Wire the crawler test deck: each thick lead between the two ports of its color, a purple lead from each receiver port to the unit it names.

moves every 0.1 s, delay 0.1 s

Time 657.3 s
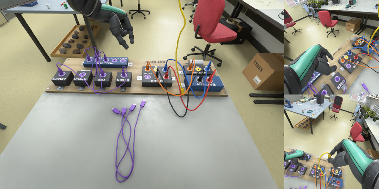C551 R523499357460592505511500599000t514536625i516557626m507545564r490543557l478542551e590511286 L483560359539590483459500409012t515473624i515434626m507456574r490460566l479461559e396526284 E500540

R492484498500504499500
R492484498500504499500
R492483499500503499500
R493483498500503499500
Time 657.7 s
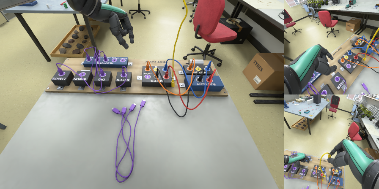C551 R519492357462592507516500599000t514536625i516557626m507545564r490543557l478542551e585505286 L483560359539590483459500409012t515473624i515434626m507456574r490460566l479461559e396525284 E500540

R495483498
R496484497500501500500
R497485498500501500500
R497485497
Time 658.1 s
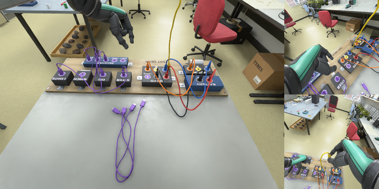C551 R517486356463593507519500598000t514536625i516557626m507545564r490543557l478542551e580500287 L483560359539590483459500409012t515473624i515434626m507456574r490460566l479461559e396525284 E500540

R497485497
R497484497
R498485498
R498485498
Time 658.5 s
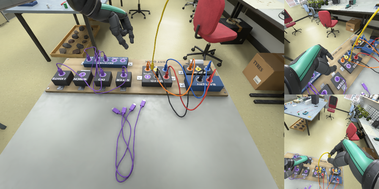C551 R516480355463593508519500598000t514536625i516557626m507545564r490543557l478542551e576497286 L483560359539590483459500409012t515473624i515434626m507456574r490460566l479461559e396526284 E500540

R498485498
R498486497
R498486497
R499488498
